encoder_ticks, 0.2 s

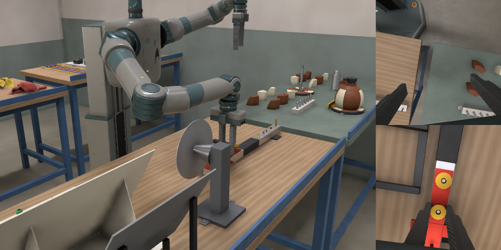R joints 66 50 -75 113 -106 92 -11, 543 -268 60, 0 0 -100, 95 -31 0, 29. L joints 112 68 -83 121 -68 109 -123, 447 377 370, 0 0 -100, 0 100 0, 128. Torso joints 767. Base. Camera 830 -1605 648, -30 89 -33, 95 31 -1
2798,2617,1190,3336,843,3093,1923,29,3326,2818,1106,3419,1278,3289,650,128,767,0,0,2048

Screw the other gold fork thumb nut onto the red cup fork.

2775,2613,1218,3336,833,3109,2308,0,3325,2819,1106,3421,1277,3288,651,128,768,0,0,2048
